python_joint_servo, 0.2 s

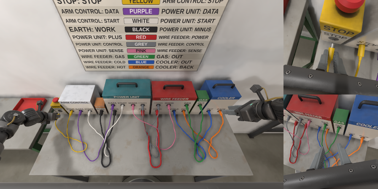R joints 66 88 -82 129 -42 -15 93, 435 -412 315, 51 28 -82, 47 -88 0, 34. L joints 18 47 -16 57 -42 -20 50, 542 588 59, 50 0 -87, 0 -100 0, 15. Torso joints 930. Base. Head 0 51. Camera 126 0 820, 62 0 -78, 0 -100 0
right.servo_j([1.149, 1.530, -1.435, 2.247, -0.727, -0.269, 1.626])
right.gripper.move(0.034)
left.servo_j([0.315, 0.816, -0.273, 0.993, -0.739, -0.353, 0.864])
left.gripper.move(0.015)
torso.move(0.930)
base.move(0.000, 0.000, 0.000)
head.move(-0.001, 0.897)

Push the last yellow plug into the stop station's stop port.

right.servo_j([1.149, 1.529, -1.435, 2.245, -0.727, -0.268, 1.625])
left.servo_j([0.347, 0.808, -0.287, 0.969, -0.749, -0.371, 0.856])
left.gripper.move(0.001)
head.move(-0.001, 0.896)
